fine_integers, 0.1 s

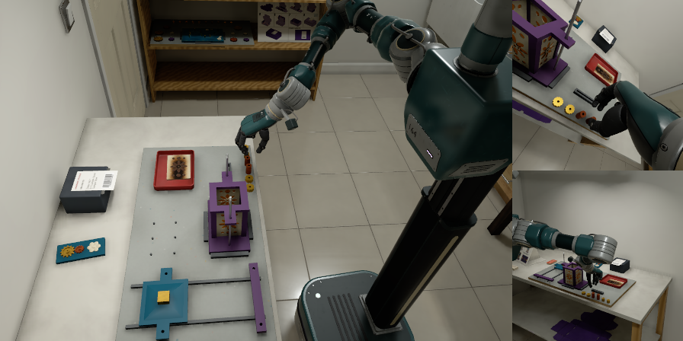R 399 -300 113, 0 -1 -100, 100 -9 0, 23, tips 15 27 124, 23 66 125, 6 66 125, -10 40 66, -21 39 60. Base. Camera 609 552 916, -18 -68 -71, -98 20 6
39935,-29953,11343,23182,21086,-126,2324,1482,2745,12427,2318,6581,12509,608,6556,12549,-982,3997,6606,-2101,3920,5981,0,0,0

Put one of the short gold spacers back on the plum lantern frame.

39987,-34292,8574,23312,21077,-35,2314,1499,2717,12427,2315,6577,12511,606,6550,12551,-987,3987,6601,-2073,3925,5990,0,-2,0
